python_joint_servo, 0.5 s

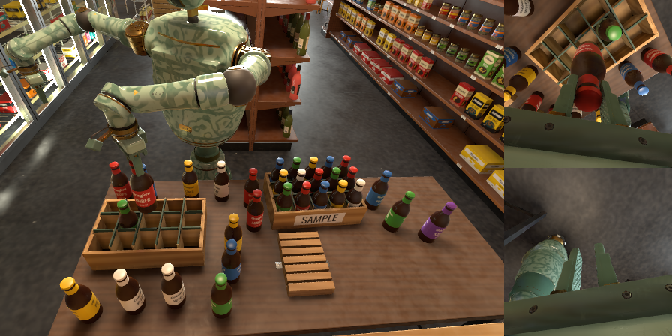R joints 74 101 -88 84 122 -89 29, 265 -665 261, -1 0 -100, -35 -94 0, 20. L joints 107 20 -105 84 134 -99 69, 497 87 356, -1 0 -100, -39 -92 0, 30. Torso joints 435. Base. Camera 906 602 898, -70 -27 -66, -42 91 6
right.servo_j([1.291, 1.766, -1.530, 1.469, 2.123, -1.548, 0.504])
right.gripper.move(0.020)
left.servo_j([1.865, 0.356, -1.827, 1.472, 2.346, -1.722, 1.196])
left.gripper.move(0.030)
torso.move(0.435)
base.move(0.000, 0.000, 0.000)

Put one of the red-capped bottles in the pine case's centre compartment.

right.servo_j([1.291, 1.767, -1.531, 1.469, 2.124, -1.547, 0.502])
left.servo_j([1.816, 0.347, -1.824, 1.462, 2.283, -1.686, 1.157])
left.gripper.move(0.000)
